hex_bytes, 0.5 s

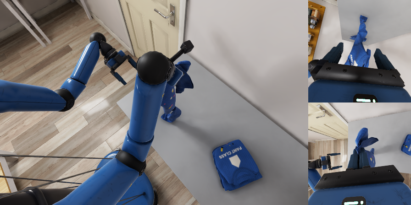R 16 506 363, 22 82 53, 75 21 -63, 8. L -184 722 507, 61 59 -52, 63 2 77, 94. Base. Camera 985, -8 90 44, 100 9 0

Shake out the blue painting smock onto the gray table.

77E6506DA8E29136B8F3280783C8D38FE5DA8AA000800800800
